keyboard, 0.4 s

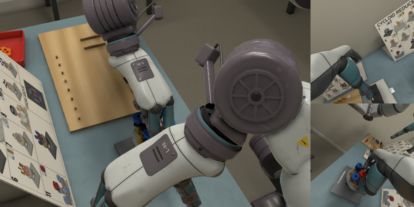R -1 626 548, 2 100 -2, 48 -3 -88, 21, tips 24 29 133, 25 87 135, 8 54 91. L -11 491 268, 0 100 0, 93 0 37, 119, tips 22 14 152, 30 -130 154, 6 -130 154. Camera 1538, 1 72 70, 100 -1 0

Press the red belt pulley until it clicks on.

R> r3 x1 middle 0 0 1
